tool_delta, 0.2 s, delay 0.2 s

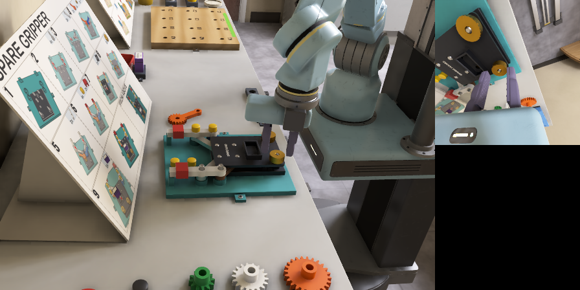R 148 424 641, 0 100 0, 99 0 -13, 31. Camera 1337, 4 55 83, 100 -7 0

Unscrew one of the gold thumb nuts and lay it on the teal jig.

R489495501500501598500
